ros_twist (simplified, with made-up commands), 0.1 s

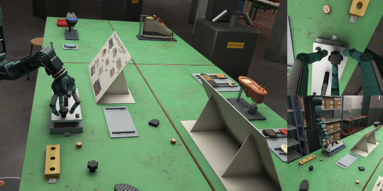R 387 -70 107, 0 0 -100, -100 3 0, 47, tips 0 -31 152, 28 16 152, -28 16 152. Base. Camera 676 -1148 746, 4 90 -44, 99 2 11

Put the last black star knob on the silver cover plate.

twist: {linear: {x: -0.001, y: 0.001, z: 0.051}, angular: {x: 0.00, y: 0.00, z: 0.00}}
gripper: {position: 0.050}
thumb: {thumb_x: 0.000, thumb_y: 0.000, thumb_z: 0.000}
index: {index_x: 0.000, index_y: 0.000, index_z: 0.000}
middle: {middle_x: 0.000, middle_y: 0.000, middle_z: 0.000}
cmd_vel: {linear: {x: 0.000, y: 0.000}, angular: {z: 0.00}}
